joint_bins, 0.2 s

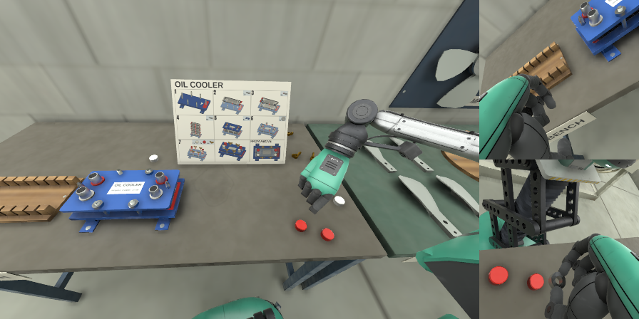R joints 69 88 -64 123 125 -89 -91, 299 -274 947, 1 -1 -100, -58 82 -1, 8, tips 18 31 106, 18 62 108, 7 45 63, -10 43 56, -22 42 51. L joints 57 139 -69 130 129 -32 -31, 299 466 979, 1 -1 -100, -99 17 -1, 28, tips 16 -17 107, 16 -76 107, 7 -44 74, -10 -40 66, -22 -39 60. Torso joints 240. Base. Head -15 36. Camera 141 -23 1297, 70 -21 -68, -26 -97 3

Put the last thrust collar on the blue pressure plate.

141 99 131 126 123 137 176 0 128 130 127 128 127 128 128 128 128 128 128 128 128 128 128 128 128 128 128 128 128 128 74 128 128 128 128 128 128 128 128 128 128 128 128 128 128 128 128 128 128 128 128 128
